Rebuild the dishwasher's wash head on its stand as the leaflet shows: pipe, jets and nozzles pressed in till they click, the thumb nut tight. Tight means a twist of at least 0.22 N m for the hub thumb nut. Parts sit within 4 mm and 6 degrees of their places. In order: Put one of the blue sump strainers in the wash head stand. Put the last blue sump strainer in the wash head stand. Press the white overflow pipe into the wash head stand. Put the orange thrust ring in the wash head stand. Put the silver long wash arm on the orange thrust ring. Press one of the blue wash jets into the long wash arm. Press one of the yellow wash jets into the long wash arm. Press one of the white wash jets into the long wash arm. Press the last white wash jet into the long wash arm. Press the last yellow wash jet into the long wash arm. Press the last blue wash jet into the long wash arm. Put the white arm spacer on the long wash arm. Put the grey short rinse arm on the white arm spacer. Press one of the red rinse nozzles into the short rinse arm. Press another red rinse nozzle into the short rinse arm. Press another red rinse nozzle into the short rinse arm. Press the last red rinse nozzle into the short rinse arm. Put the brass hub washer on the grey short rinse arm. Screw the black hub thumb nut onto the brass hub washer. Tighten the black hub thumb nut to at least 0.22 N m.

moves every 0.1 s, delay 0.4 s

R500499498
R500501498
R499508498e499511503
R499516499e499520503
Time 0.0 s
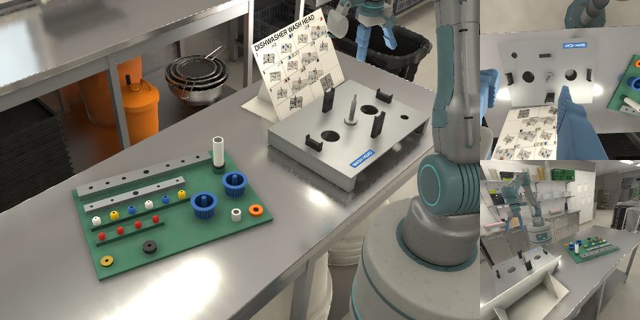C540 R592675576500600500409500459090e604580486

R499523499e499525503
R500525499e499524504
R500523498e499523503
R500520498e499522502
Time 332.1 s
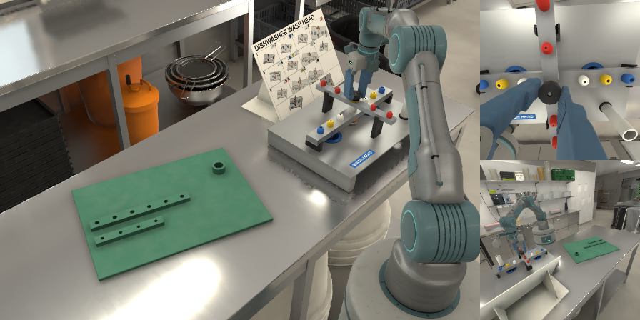C540 R601717593500600500591500542034e601629501

R495498506500451500500
R492499505500444500500
R489499502500441500500
R488498500500441500500
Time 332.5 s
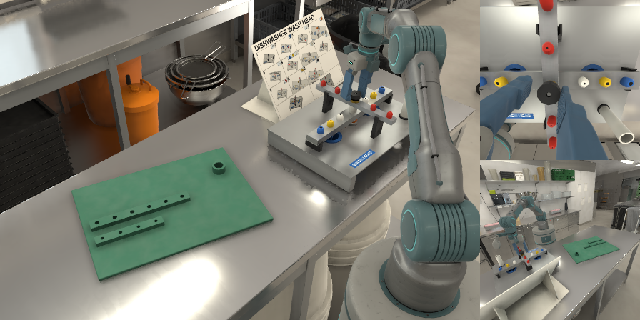C540 R601717594500600500586500551048e601629501

R488498498500441501500
R490499496500441501500
R491499493500441501500
R491498491501441501500
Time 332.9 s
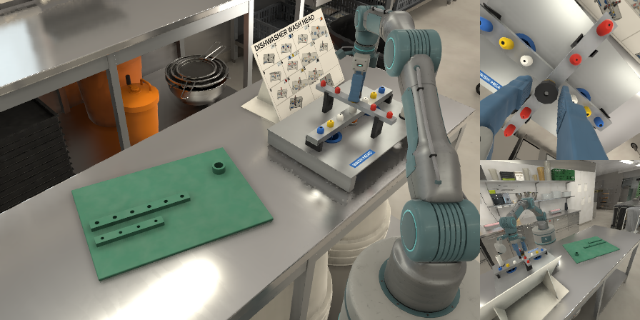C540 R599717597500600500535500594048e599632504

R492498489500441500500
R495498488500441500500
R497499488500441500500
R500498488500441501500
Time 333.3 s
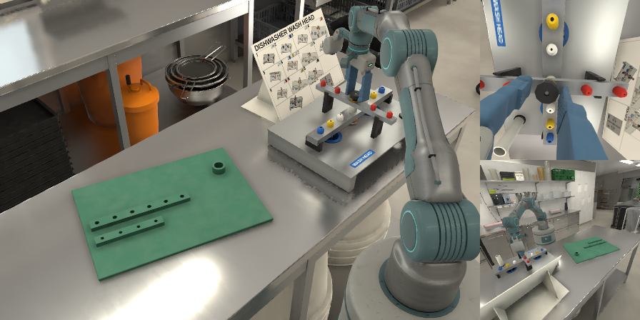C540 R594717596500600500440500580048e597632503

R502498487499441500500
R505498489500441500500
R506499490500441500500
R508498491499441500500
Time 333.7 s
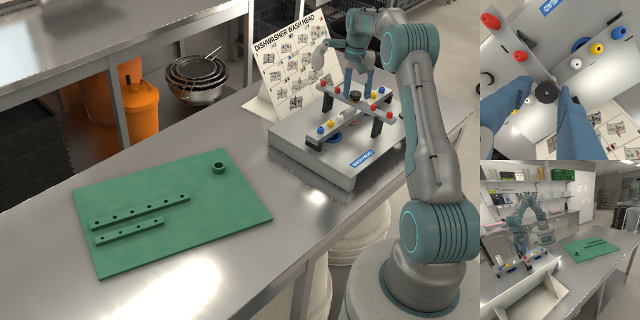C540 R591717592500600500401500516048e596626500

R509498493499441500500
R510499496500441500500
R511499498500441500500
R511498500500441500500
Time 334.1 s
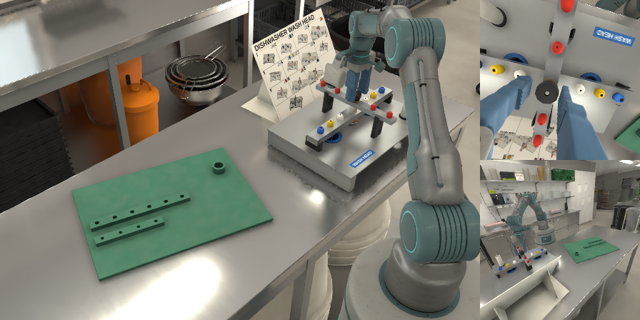C540 R593717588500600501432500426048e597622497

R509498503500441500500
R508498505500442500500
R506499505500448500500
R504499505501456500500
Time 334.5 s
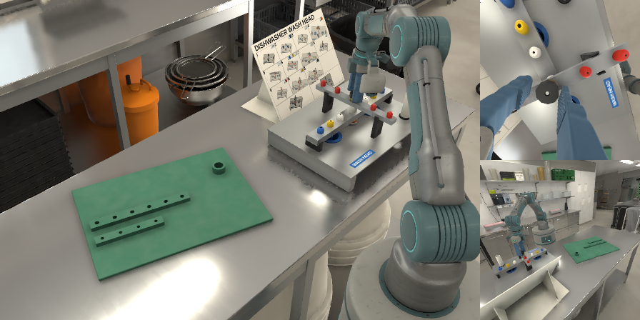C540 R597717586500600500514500401048e599621496

R500499503501474500500
R497498501501491499460
R497498499501499499460
R499498499500500500460
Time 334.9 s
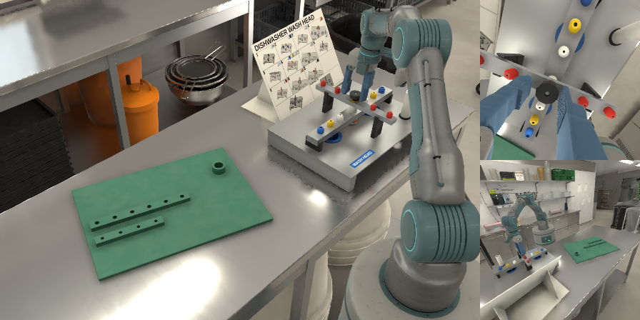C540 R601717589499600499583500444048e601624498

R500499498500500500465
R500499498500503500500
R498499496500519500500
R497499494500537500500
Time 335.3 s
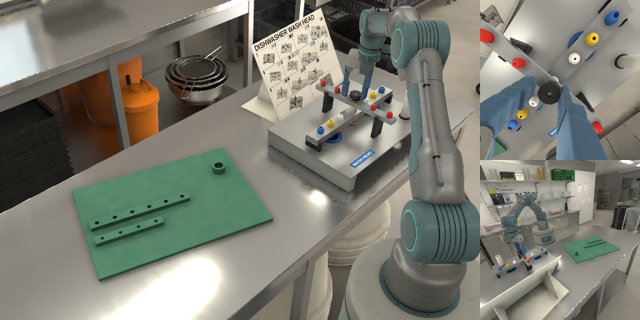C540 R601717590500600500594500465042e601624498

R495499493500549500500
R493499493500555500500
R492499494500559500500
R491499495500559500500
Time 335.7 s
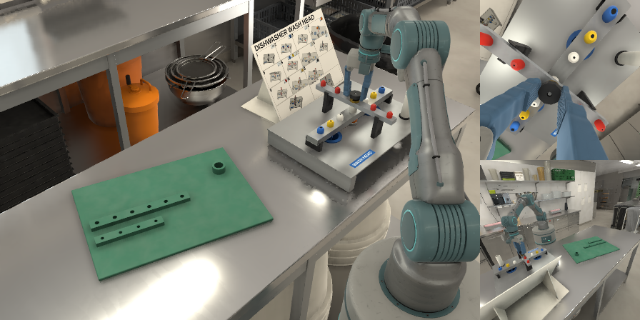C540 R601717590500600500589500455034e601624498

R491499497500559500500
R491499499500559500500
R491499501500559500500
R492499503500559500500
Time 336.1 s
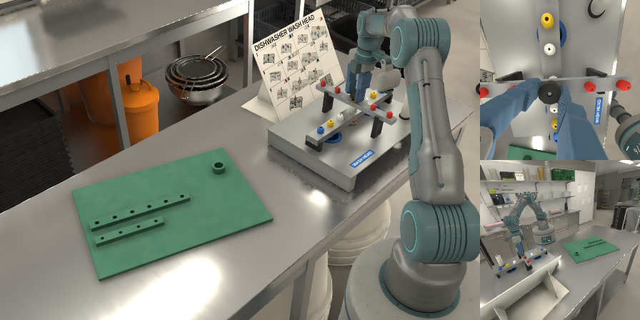C540 R598717587500600500531500405034e600622497

R493499504500559500500
R495499506500559500500
R496499506501559500500
R498499507501559500500
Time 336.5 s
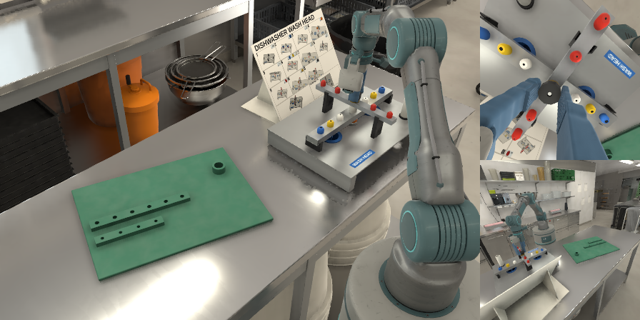C540 R594717588500600500447500415034e598623497

R500499507501559500500
R502499507501559499500
R504499506501559499500
R505499505501559499500
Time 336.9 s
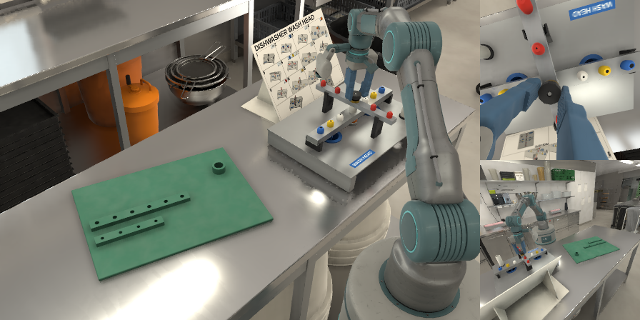C540 R592717591500600499401500487034e597626500

R507499503501559499500
R507499502500559499500
R508499500500559499500
R508499498500559499500
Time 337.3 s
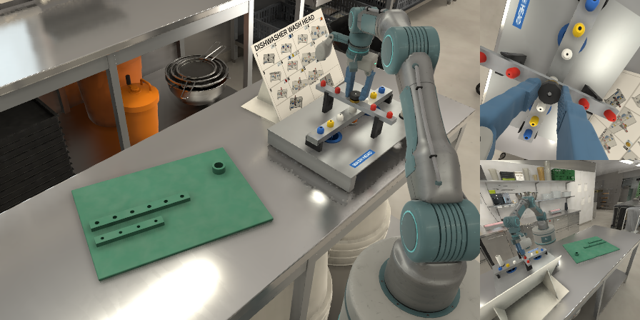C540 R594717595499600500427500568034e597630502

R508499496500560499500
R507499494500559499500
R505499494499553499500
R504499494499544499500
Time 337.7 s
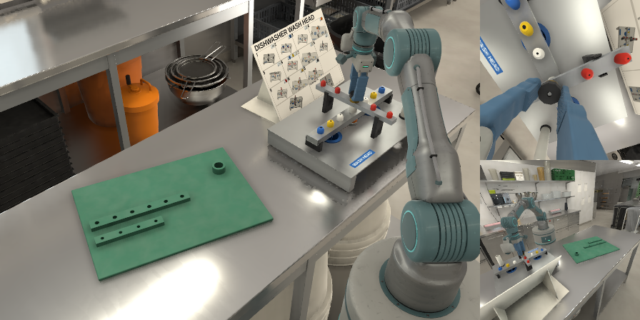C540 R597717596499600500506500600034e599631503

R502499496499526499500
R500499498500510499500
hold
hold
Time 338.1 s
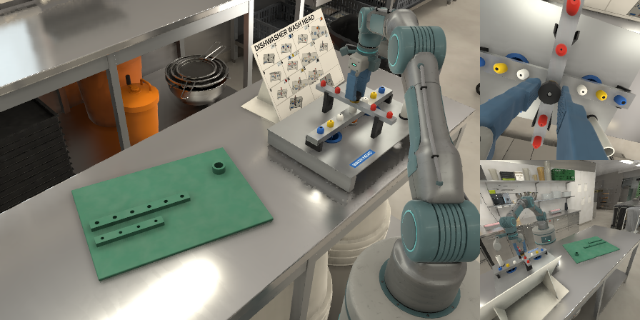C540 R600717595499600501573500568034e601629502

R500499499500499500514
hold
hold
hold
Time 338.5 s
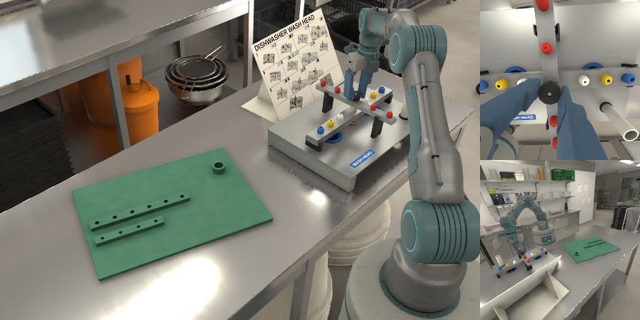C540 R601717593500600500591500541034e601628501

R499497499500497500500
R499497502500482500500
R498498505500464500500
R495499505500451500500
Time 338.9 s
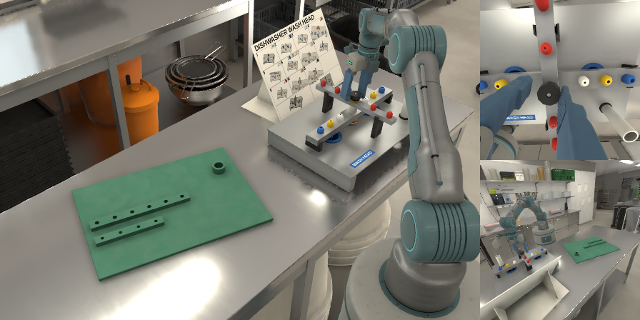C540 R601718594500600500591500542048e601629501

R492499504501444500500
R490499502501441500500
R489498500500441500500
R488499498500441501500
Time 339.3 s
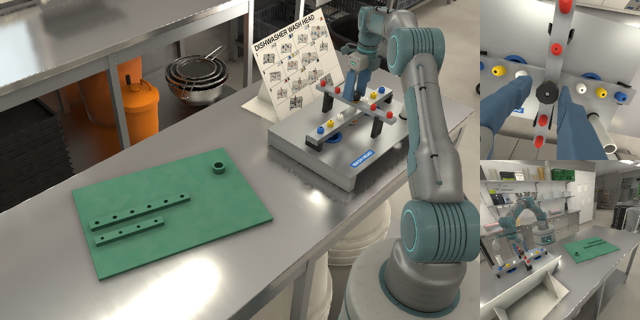C540 R601717595500600500577501564048e601630502

R489499496500441501500
R490498493500441501500
R491498491500441500500
R493498490500441500500
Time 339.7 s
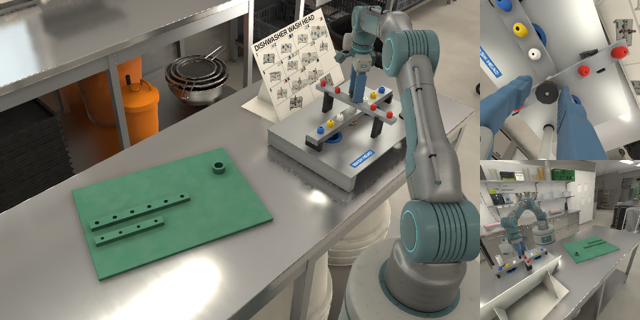C540 R596717597500600500491500600048e599633504

R495498488500441501500
R498498487500441501500
R500498488500441500500
R502499488500441500500
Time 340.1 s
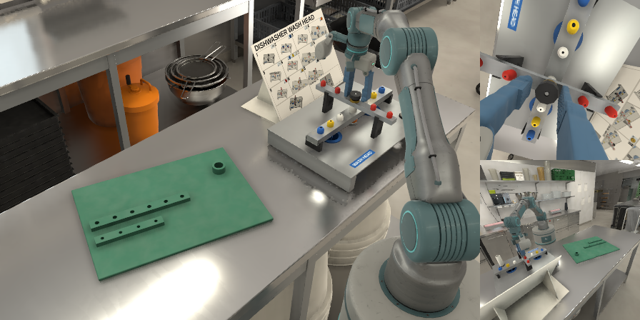C540 R593718595500600500424500565048e597630502

R504499489500441500500
R507498489499441500500
R508498491499441500500
R509499494500441500500
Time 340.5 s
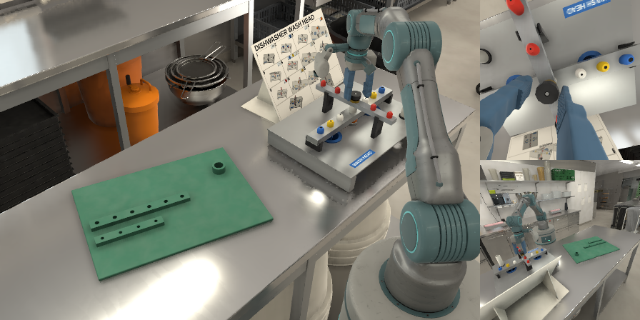C540 R592717590500600501404500472048e596625499

R509499496500441500500
R510498498500441500500
R510498500500441500500
R510498502500441500500
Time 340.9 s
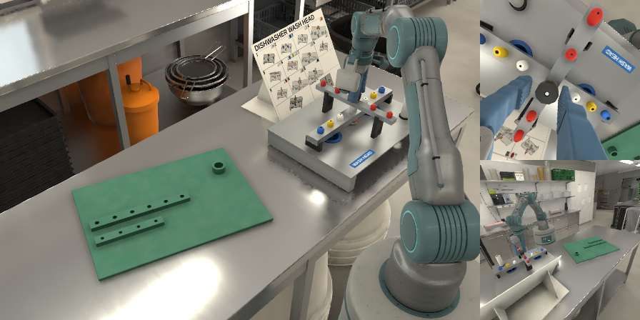C540 R595718587500600500460500408048e598622497

R508498504500442499500
R506499506500448499500
R504499506500456500500
R501499503501474500500
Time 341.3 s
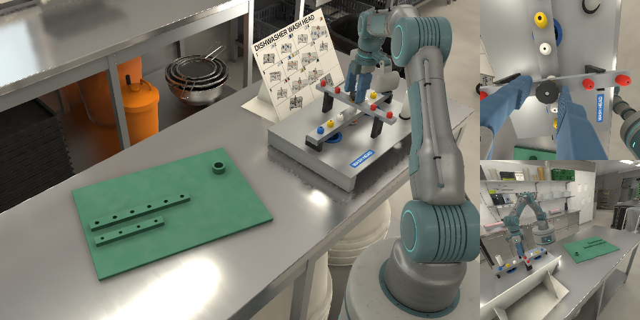C540 R599718587499600500545500411048e600622496

R498498501501491500460
R497498499501499500460
R498499499500500500460
hold
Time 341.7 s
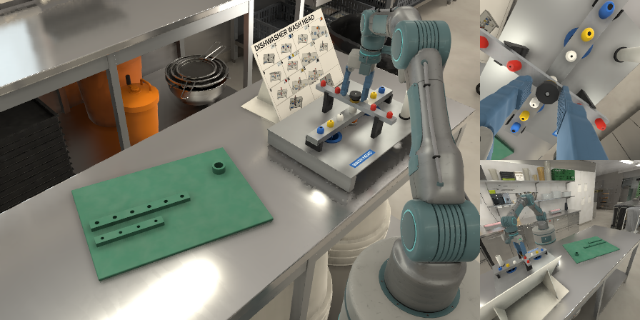C540 R602718590500600499593500462048e601625499

R500499498500500500465
hold
R500499498500503500500
R499499496500518500500
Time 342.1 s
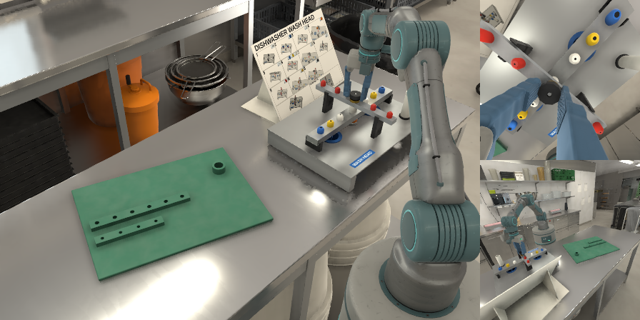C540 R601718590500600500594500465035e601625499

R497499493500535500500
R495499492500548500500
R493499493500554500500
R492499494500557500500
R491499495500557500500
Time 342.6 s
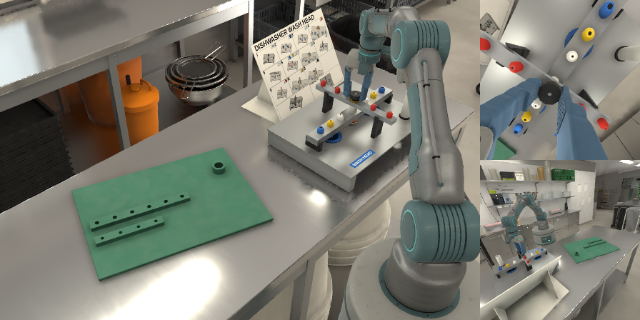C540 R601718589500600500586500449034e601624498

R491499497500557500500
R491499499500557500500
R491499501500557500500
R492499502500557500500
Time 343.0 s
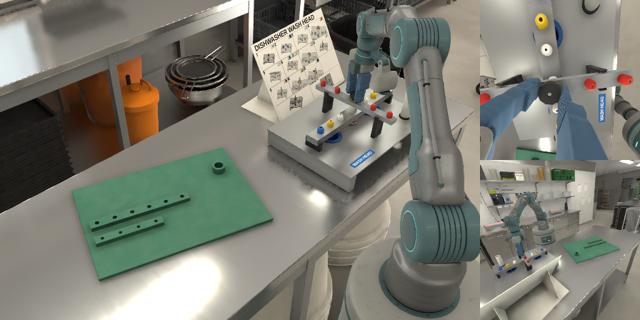C540 R598718588500600500533500406034e600622497

R493499504500558501500
R494499505500558501500
R496499506501557500500
R497499507501557500500
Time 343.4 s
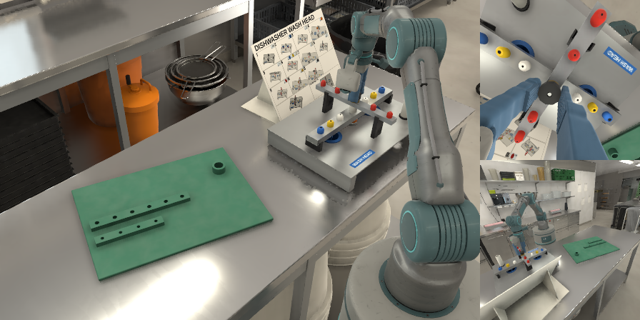C540 R594718588501600500442500418034e598623497

R499499507501557500500
R501499507501556500500
R502499506501552500500
R503499504501544499500
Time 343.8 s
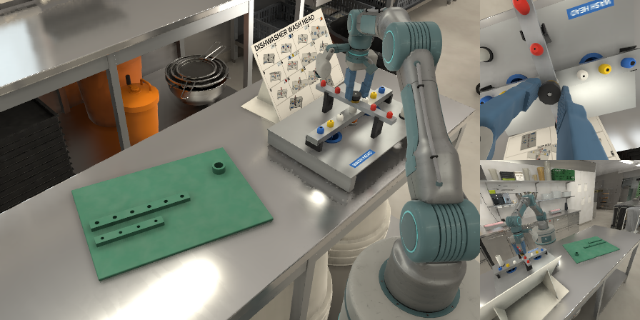C540 R592718591500600500400500490034e597626499

R501499502501526499500
hold
hold
R499499499500500500500
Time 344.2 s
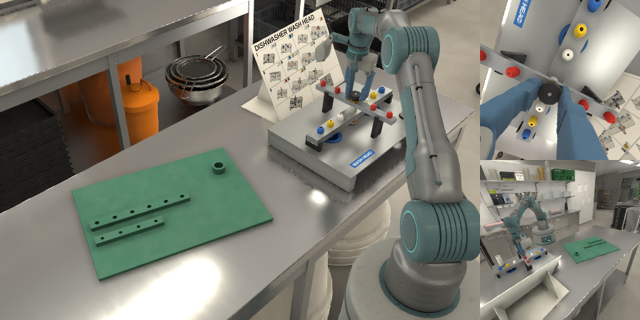C540 R593718594499600500418500558034e597630502

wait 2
R500498500500512500500
R502498501500523500500
R502498501500528500500
R503498501501527499500
